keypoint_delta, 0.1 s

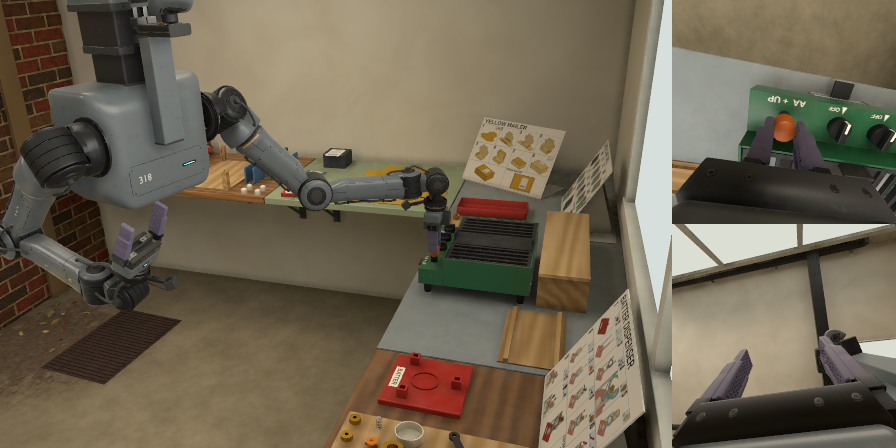R -405 446 1156, 38 -89 -24, 39 -7 92, 94. L 265 796 1737, -1 100 0, 35 0 94, 29. Base. Camera 932, -2 38 93, 100 5 0

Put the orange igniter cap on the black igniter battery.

R500500500 L500506500497501493503501507 B500500500
